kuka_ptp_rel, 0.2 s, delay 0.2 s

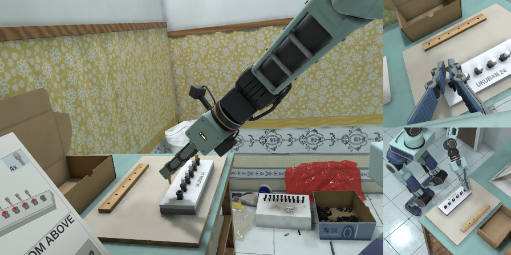R joints 121 -58 102 140 137 36 92, 518 -138 106, 66 -37 -66, -50 -87 -1, 9. Torso joints 282. Base. Camera 456 513 396, 1 -96 -29, -99 2 -11

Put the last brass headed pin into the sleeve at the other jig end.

PTP_REL {A1 -0.33, A2 -0.36, A3 0.16, A4 0.42, A5 0.60, A6 0.26, A7 -0.09}
GRIP(0.0)
